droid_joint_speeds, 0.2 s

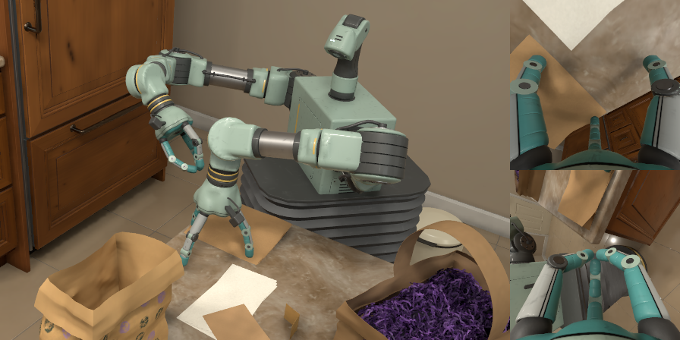R joints 95 20 -79 91 -69 83 -78, 406 87 969, -43 65 -63, 34 -52 -78, 6, tips 0 -11 146, 9 5 146, -9 6 146. L joints -30 127 36 114 -91 89 56, 427 341 930, 9 2 -100, 77 63 8, 142, tips 0 82 146, 71 -41 146, -71 -41 146. Torso joints 195. Camera 708 1365 1711, -29 -82 -49, -96 27 11

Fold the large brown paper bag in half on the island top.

[0.00, 0.00, 0.00, 0.00, 0.00, 0.00, 0.00, 0.96, 0.000, 0.000, 0.000, 0.000, 0.000, 0.000, 0.000, 0.000, 0.000, 0.04, 0.01, 0.01, -0.02, 0.02, 0.04, -0.04, 0.00, 0.000, 0.000, 0.000, 0.000, 0.000, 0.000, 0.000, 0.000, 0.000, 0.000]
